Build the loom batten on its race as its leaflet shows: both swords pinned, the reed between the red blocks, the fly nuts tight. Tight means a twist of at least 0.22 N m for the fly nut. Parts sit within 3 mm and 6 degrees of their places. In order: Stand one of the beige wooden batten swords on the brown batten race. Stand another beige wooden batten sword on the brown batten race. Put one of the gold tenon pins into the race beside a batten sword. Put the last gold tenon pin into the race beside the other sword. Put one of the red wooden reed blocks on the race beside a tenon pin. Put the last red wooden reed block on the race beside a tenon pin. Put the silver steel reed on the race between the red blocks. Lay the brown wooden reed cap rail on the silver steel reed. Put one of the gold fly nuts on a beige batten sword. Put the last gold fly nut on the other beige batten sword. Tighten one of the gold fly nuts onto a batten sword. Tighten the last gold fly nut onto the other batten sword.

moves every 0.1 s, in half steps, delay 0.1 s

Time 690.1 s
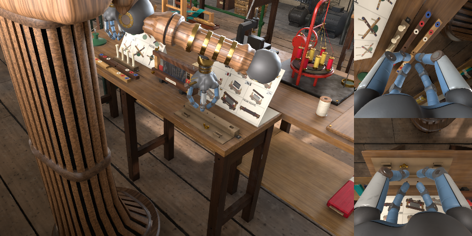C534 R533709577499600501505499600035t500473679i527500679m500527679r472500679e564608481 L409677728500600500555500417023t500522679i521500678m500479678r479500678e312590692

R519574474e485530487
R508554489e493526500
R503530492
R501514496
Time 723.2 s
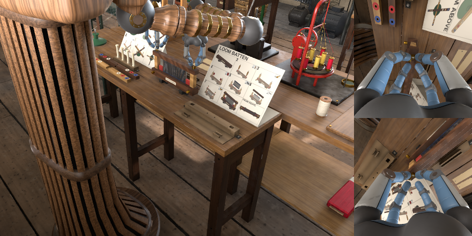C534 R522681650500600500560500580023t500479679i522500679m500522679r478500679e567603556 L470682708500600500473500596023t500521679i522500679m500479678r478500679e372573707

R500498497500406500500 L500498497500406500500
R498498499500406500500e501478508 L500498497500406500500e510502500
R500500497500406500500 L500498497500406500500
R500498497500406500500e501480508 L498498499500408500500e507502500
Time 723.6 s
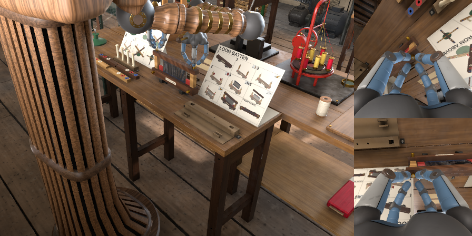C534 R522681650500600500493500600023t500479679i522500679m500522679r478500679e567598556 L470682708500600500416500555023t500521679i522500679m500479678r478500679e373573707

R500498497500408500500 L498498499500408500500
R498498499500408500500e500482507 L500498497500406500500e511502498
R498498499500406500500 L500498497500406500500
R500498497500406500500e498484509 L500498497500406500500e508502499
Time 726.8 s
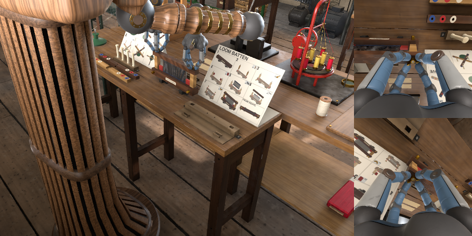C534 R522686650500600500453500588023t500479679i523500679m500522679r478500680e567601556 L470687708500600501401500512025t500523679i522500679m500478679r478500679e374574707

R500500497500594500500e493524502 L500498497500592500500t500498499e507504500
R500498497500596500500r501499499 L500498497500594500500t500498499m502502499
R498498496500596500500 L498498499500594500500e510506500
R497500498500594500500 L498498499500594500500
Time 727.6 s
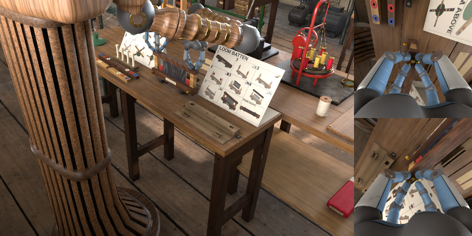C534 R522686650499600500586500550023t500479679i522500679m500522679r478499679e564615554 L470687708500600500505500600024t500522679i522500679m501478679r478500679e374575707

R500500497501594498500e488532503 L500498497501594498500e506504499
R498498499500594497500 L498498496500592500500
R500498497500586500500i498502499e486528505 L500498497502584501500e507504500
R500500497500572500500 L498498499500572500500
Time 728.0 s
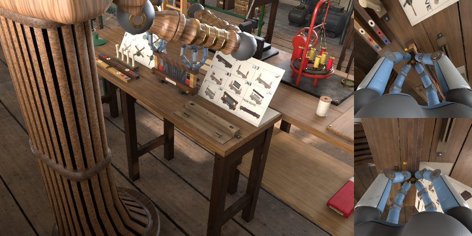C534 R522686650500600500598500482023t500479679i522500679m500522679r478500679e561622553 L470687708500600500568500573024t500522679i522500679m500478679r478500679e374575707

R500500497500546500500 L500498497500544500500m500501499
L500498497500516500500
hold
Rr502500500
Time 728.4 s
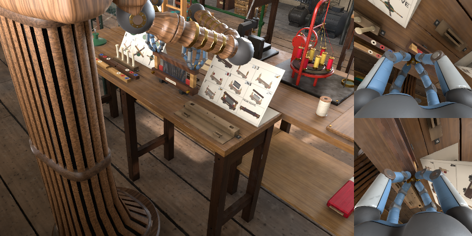C534 R522686650500600500589500455023t500479679i521500679m500522679r478500679e560625553 L470687708500600500585500552024t500522679i522500679m500478679r478500679e374575707

R500496497501498498500i499501499
R500488497501480498500 L500488497500486500500
R500476497500456500500 L500474497501470498500e506486499
R498474496500430500500i500501500r500499500e514458511 L497472498501452498500e504482501
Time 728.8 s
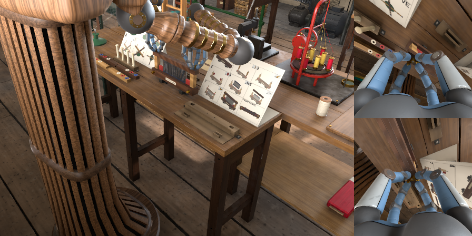C534 R522685650500600500594500465023t500479679i520501678m500522679r480500679e561622553 L470685708500600500581500559023t500521679i522500679m500479678r478500679e373573707

R498478496500412500500i501500501r499500500e514456511 L497478498500440500500m500500501e506490499
R500486497500404500500i501499501e511462508 L500488497500434500500t500501500e507500500
R498494499499402502500r499500500e508466509 L501494498500434500500m500499500e510502500
R500498500499402502500 L500498497500434500500
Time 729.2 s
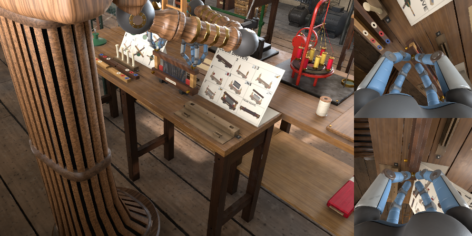C534 R522681650501600500598499521023t500479679i521501679m500522679r479500679e564615554 L470682708500600501553499585023t500521678i522500679m500479679r478500679e373571707

R498500499500402500500e507470508 L498500499500434500500e508504499
R500498497500404500500 L497498498500434500500
R500496497500404500500e505472506 L498498496500434500500e511502498
R500498497500402500500 L500498497500434500500
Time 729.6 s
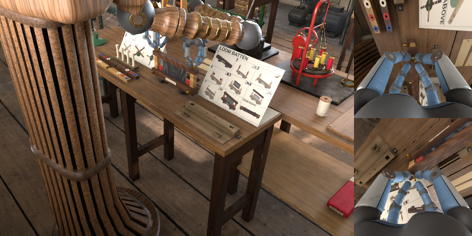C534 R522681650500600500550500587023t500479679i521500679m500522679r479500679e566606555 L470682708500600500499500600024t500522678i522500679m500478678r478500679e373571707

R500498497500402500500e504474508 L500498497500432500500
R500500497499402502500 L500498497500432500500e513502499
R500500497499402502500 L498498499500434500500
R498498499502402501500e501478508 L498498499500434500500
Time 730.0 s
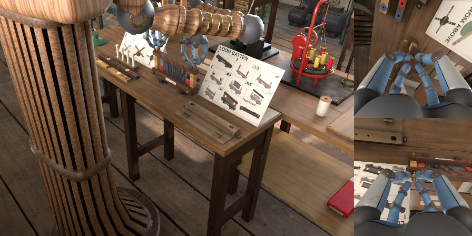C534 R522681650500600500478500598023t500479679i521500679m500522679r479500679e567601556 L470682708500600501450499587024t500522678i522500679m500478678r478500679e374570707

R500498497502404501500 L500498497500434500500
R500496497500406500500 L500498497500436500500e513500499
R500498497500406500500 L500498497500436500500
R500498497500406500500e499482512 L500498497500436500500
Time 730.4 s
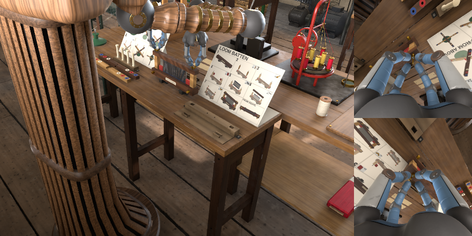C534 R522681650499600500419500558023t500479679i521500679m500522679r479500679e567596557 L470682708499600500415499552024t500522678i522500679m500478678r478500679e374569707

R500500497500408500500 L500498497500436500500
R498498499501408498500e498482509 L498498499500438500500e507498498
R497498498500406500500 L498498499501438498500
R500496497500406500500e498484509 L500498497501436498500
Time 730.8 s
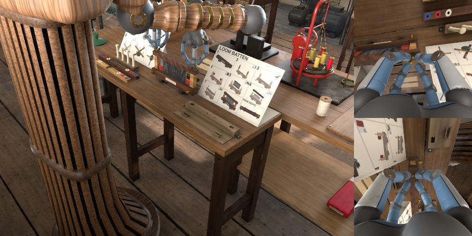C534 R522681650500600500400500492023t500479679i521500679m500522679r479500679e568592558 L470682708500600500400500507024t500522678i522500679m500478678r478500679e374568707

R500498497502406501500 L498498496500436500500
R498500499502406501500e500488507 L498498499500436500500e512504501
R500500497500408500500 L498500499500436500500
R500502497500410500500 L498502499500438500500e513502499
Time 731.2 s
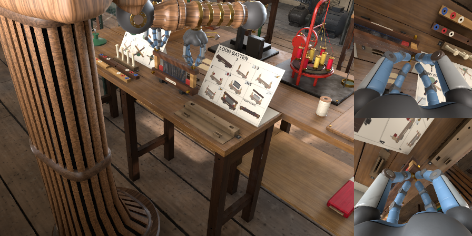C534 R522681650500600500430500428023t500479679i521500679m500522679r479500679e568589559 L470682708500600500409500459024t500522678i522500679m500478678r478500679e375568707

R498512496500416500500 L498512496500444500500
R498518499500430500500e497504508 L500518497500454500500
R498520499500462500500e497506508 L500522497500474500500
R500518497 L500518497
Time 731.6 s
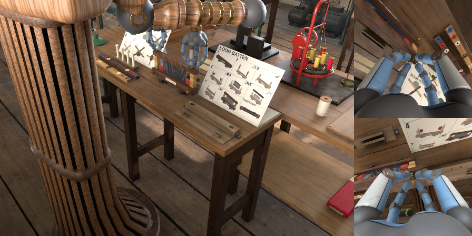C534 R522684650500600499476499403023t500479679i521500679m500522679r479500679e567589559 L470684708499600500429500429024t500522678i522500679m500478678r478500679e376569707

L500510497
R500502497503500500500
hold
R500498497500500500500
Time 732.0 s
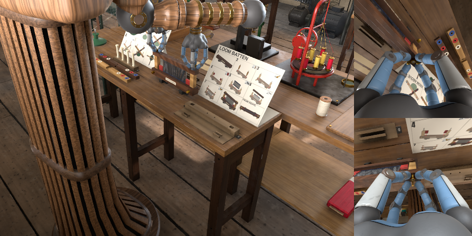C534 R522687650500600500481500402023t500479679i521500679m500522679r479500679e567590559 L470687708499600500432500427024t500522678i521500679m500478678r478500679e376571707

hold
hold
hold
R500498497500506500500 L500498497500502500500
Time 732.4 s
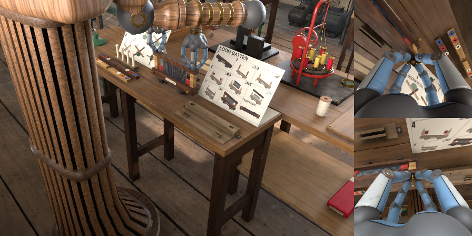C534 R522687650500600500481500402023t500479679i521500679m500522679r479500679e567590559 L470687708499600500432500427024t500522678i521500679m500478678r478500679e376571707

R500498497500540500500 L500498497500518500500
R500498497500576500500t500502500i498500500m500498500r502500500e499516502 L500498497500536500500t500498500i498500500m500502500r502500500e506504502
R500500497500592500500t500504498i493500497m500493497r507500497 L497498498500544500500t500497499i495500498m500504498r504500498
R498500499500596500500t500511494i483500491m500483491r516500491e498518499 L498498499500544500500t500490495i483500491m500516492r516500492
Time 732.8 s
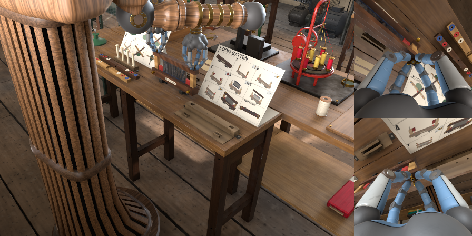C534 R522686650500600500446500416023t500479679i520500679m500521679r480500679e567591559 L470687708499600500420500440022t500521678i521500679m500479678r479500679e376571707

R497500498500596500500t500514492i480500488m500479487r519500488 L500498497500544500500t500499500i497500499m500503499r502500499
R500498497500596500500t500510494i487500491m499486491r513500492 L500498497500544500500t500494497i492500496m501509496r508500496e503504500
R500498497500596500500t500508495i489500493m498488493e496520502 L500498497500544500500t500489493i484499490m502515491r515501491
R500498497498596499500t500508496i489500493r511501494 L500498497500544500500t500487493i483499489m503517490r517501490
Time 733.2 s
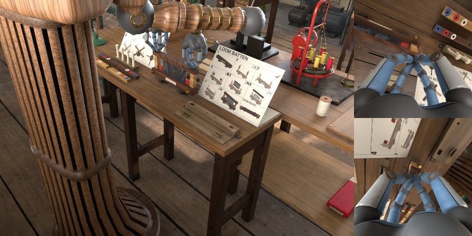C534 R522686650499600500404499473007t500486675i511500673m501512674r489499673e567596557 L470687708500600500404500470012t500516676i513501675m498485676r486500675e376571707

R500500497498594499500i488500493 L498500499500544500500t500492495i488499493m503512492r511501493
R500500497500594500500i488499493e496524499 L498500499500544500500t500493496i490499494m503510494
R500500497500596500500t500507496i489499493m498490494r509501494 L498500499500544500500t500494497i492499495m504509495r509501495
R500500497500596500500t500505497i490499494m498492496r507501496 L500502497500544500500t500495497i493499496m504508495r509500495e510504500
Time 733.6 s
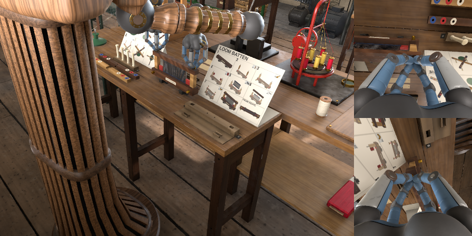C534 R522686650499600500410499543007t500486676i511501674m501513675r489499674e567600556 L470687708499600500400499504007t500514675i510501674m498487675r488500674e376572707

R500500497500596500500t500504498i492498495m498494497r505501497 L500502497501546498500r508500495
R500500497498594499500t500503498i493498496m498495498r504501498e494524501 L500502497501548498500t500496498i494500497m504507496r507500496
R500500497500588500500t500502499m497496498r503501499 L498500499500558500500i495500498m505506497r506500497
R498500499500582500500t500502499i494498496m496496498r501501500 L498500499500570500500t500496498i496500498e510510500
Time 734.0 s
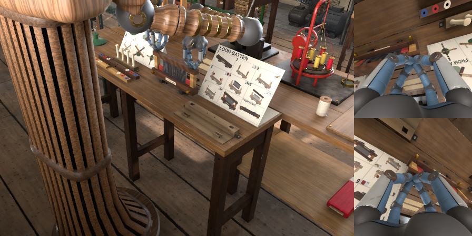C534 R522686650500600500460500592009t500485676i511500674m502514676r489500674e566605555 L470687708500600500408500539008t500514676i510500674m498487675r488500674e375572707

R500500497500576500500t500502499m495497498r499501500 L501502498500574500500t500497498m506505497
R498500499500572500500t500501499i495499497m494498499r498500501e493518502 L501502498500572500500t500498499i498501499m507504498r505500497e508506496
R497500498500568500500t500503499i497500500m496495498r501500500 L501502498500568500500i500501499m507503498r504499497
R497500498500564500500i497501499 L501502498500566500500i498500499m504505497r503499499
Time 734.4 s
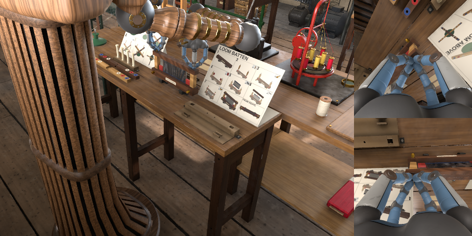C534 R523686650500600500521500598011t500484677i512499675m506515676r489500674e565611554 L470686708500600500445500584010t500516676i509500674m496486676r488501674e375572707

R496502499500562500500t500504498i496501498m494493497r503500499 L501502498501562498500m504505497e510508500
R494502501500556500500t500503499i497501499m493495498r500499500 L503502500501556498500t500496498i497500499m506506497r505499498
R494502501500540500500t500501499i499501500m493498499r497500501e494512505 L504502498500542500500
R494502501500524500500t500500499i501501501m492499500r495500503 L504502498500526500500
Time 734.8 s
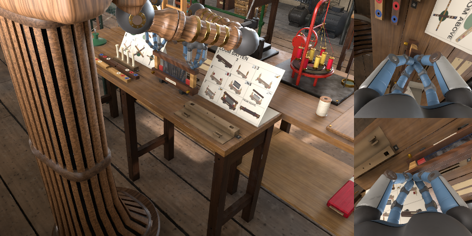C534 R523686649500600500554500584011t500484677i514499676m508515676r490500674e564615554 L469686708500600501478499598011t500516677i508500673m492485676r487502675e375572707

R494504501500516500500t500499500i501501501m491500500r495500503 L506504499500518500500t500497498i501500500m508505497r504498498
R494504501500514500500i502502501m491501500r496500502 L507504498500516500500t500498498m508504497r503498498
R493504502500516500500i500502501m490499500r499500500 L505504496500516500500t500498499i502500501m508504498r503498499
R493504502502514501500t500501500 L507502498498516499500t500496498i499500499m509506497r505498498
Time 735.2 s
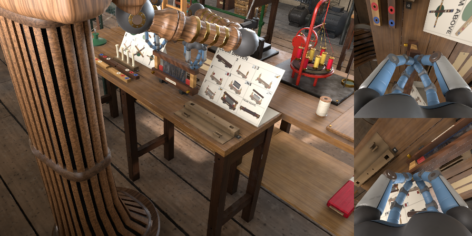C534 R523686649501600500564500577013t500483677i515498676m510516676r485500677e563616553 L469686708500600501490499600011t500516676i509500673m491485675r486502675e375572707

R493502502502510501500i497502500m490497499r503500499 L507502498t500493496i493500496m509511494r511498495
Rt500502499 Lt500492496r512498494
Rt500501499i498502499m490498499r501500499 Lt500493496i495500497r511498494
R500500500500500500500i499502500 L500500500500500500500
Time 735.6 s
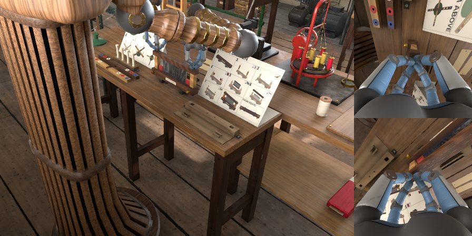C534 R523686649500600501568499574012t500484677i515498676m510516677r487500676e563617553 L469686708500600500495500600010t500516676i507500672m491486675r486502675e374573707

Rr499500500
R498500499
hold
hold
R498500499500524500500 L501500498t500495497i497501498m509510495r510498495
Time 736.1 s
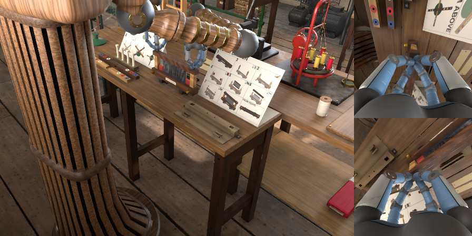C534 R523686649500600501567499574012t500483677i515498676m510516676r487500676e563616553 L469686708500600500494500600010t500515676i507499672m491485675r485502675e374573707

R498500499500548500500 Li498501498m509509495r509498495
R498500499500558500500 Li498501499r509498496
R499500502500554500500e491516506 Lm509508495r508498496
R499500502501536498500
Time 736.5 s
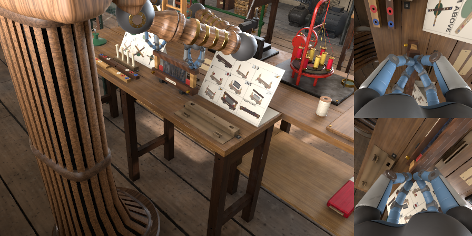C534 R523686649500600500584500554013t500483677i516497676m513516676r487500676e562620552 L469686708500600500494500600010t500515676i507499672m491485675r485502675e374573707

hold
Ri496503499m486497500
hold
hold
R500500503t500501499i497503499m492499499r499500500 L501498498t500497498i501500500m504507497r506498497
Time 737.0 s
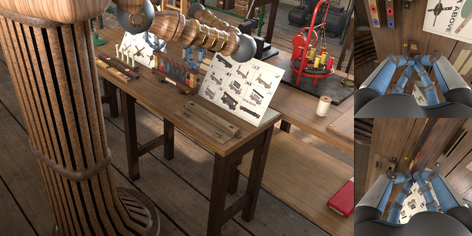C534 R523686649501600501591499542012t500483678i517497677m514515677r487500676e562621552 L469686708500600500494500600011t500515676i507500672m491485675r485502675e374573707

R500498503t500496500i503503500m492504500r494500501 Lt500503500i509500503m504499500r499498500
Rt500491501i509503502m492510502r488500503 Lt500510502i517500506m504490503r490498503
R498498503500504500500t500490501i511503502m492512503r487500503 Lt500512503i519501506m504487503r487498504
Rt500490502i511503503m490513504 Lt500511503m505487504r487499504
R493498502t500492502i505501501m487508502 Lt500506501m510492502r494500502
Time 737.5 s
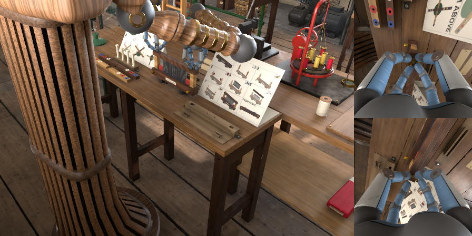C534 R524686649501600500591499541026t500478677i523499678m510523678r476500678e562621552 L469686708500600500495500600027t500525678i521500677m492478677r478500677e374573707

Rt500495502m493502501 Lt500502500m507498500
Rt500498501m497499500 Lt500499500m503501500
Rt500501500i499500500 L497498498t500498500
Rt500503499
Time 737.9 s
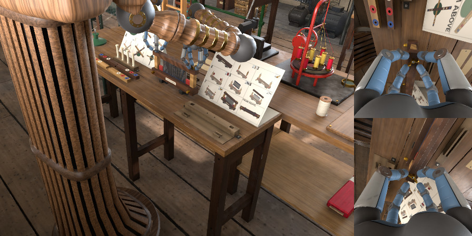C534 R523686650501600500592499540040t500469680i528500679m500529679r472500679e562621552 L469686708500600500495500600038t500529679i528500679m500471679r472500679e374573707

R500488497t500497499i506500500m500506499r494500500 L500488497t500506500i506500500m500494500r494500500
R500470497t500490500i512500500m500511500r488500500 L500468497t500512500i512500500m500489500r489500500
R498448493t500490500m500511500 L495446496
R492430487e511468508 L489430492r493500500e488460499
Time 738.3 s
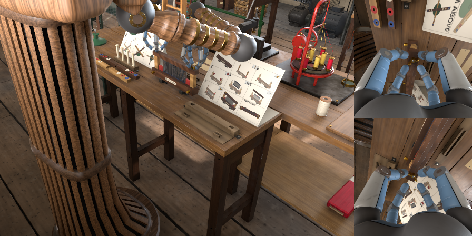C534 R523683650501600501592499540047t500466679i533500679m500533679r467500679e562620553 L469683708500600500495500600048t500534679i533500679m500467679r467500679e373571707

R480426473e514460501 L471426481e475452494
R464434451m500501500e523442489 L447434468e453454493
R453446436e521448481 L432446460e440458490
R453452433e520446480 L431454459e441464489
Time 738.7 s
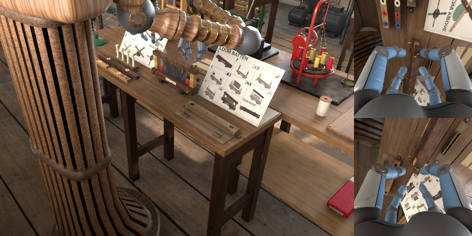C534 R519668644501600501592499540060t500460679i540500679m500540679r460500679e566611551 L463669705500600500495500600060t500540679i540500679m500461679r460500679e365560706

R460462443e519444484 L442462464e450472490
R472474457e512462491 L456474475e466482492
R483486475 L475484484
R496496489
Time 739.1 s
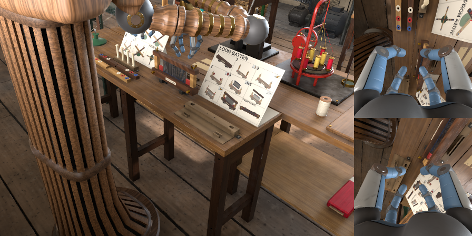C534 R510660631501600501592498540060t500460679i540500679m500540679r460500679e570600546 L450660697500600501495499600060t500540679i540500679m500460679r460500679e352552703

R498500496
hold
hold
R498498496
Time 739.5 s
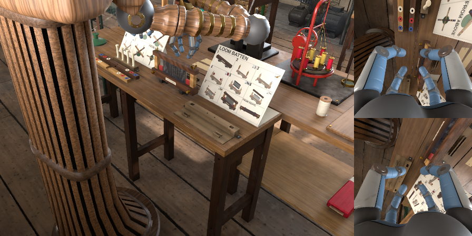C534 R510659631501600501592499540060t500460679i540500679m500540679r460500679e570600546 L449660697500600500495500600060t500540679i540500679m500460679r460500679e352552703

hold
R498498496
hold
hold
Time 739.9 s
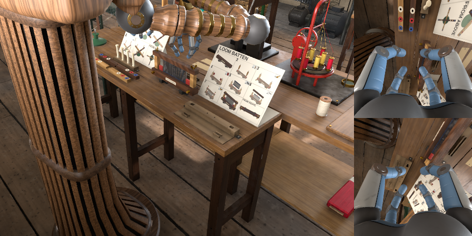C534 R509659631501600501592499540060t500460679i540500679m500540679r460500679e570600546 L449660697500600500495500600060t500540679i540500679m500460679r460500679e352552703

hold
hold
hold
hold
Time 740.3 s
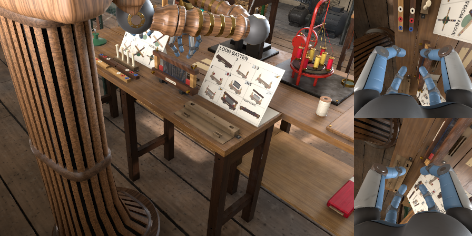C534 R509659631500600501592499540060t500460679i540500679m500540679r460500679e570600546 L449660697500600500495500600060t500540679i540500679m500460679r460500679e352552703

hold
hold
